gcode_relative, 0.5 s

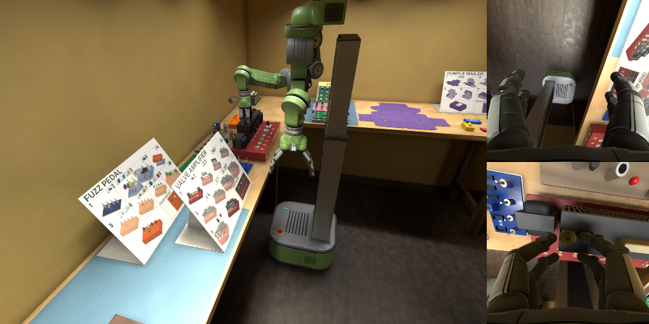R 356 121 187, -4 -1 -100, 15 -99 0, 32, tips 18 -24 147, 18 24 147, -18 23 147, -18 -23 147. L 44 574 203, 0 0 -100, 99 12 0, 126, tips 18 74 147, 18 -74 147, -18 -74 147, -18 74 147. Base. Camera -44 1382 722, 28 -81 -51, -95 -30 -4

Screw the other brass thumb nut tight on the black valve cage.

T1 G91 G1 X10.2 Y-12.8 Z0.1 A0.1 B0.0 C52.2 S32.3
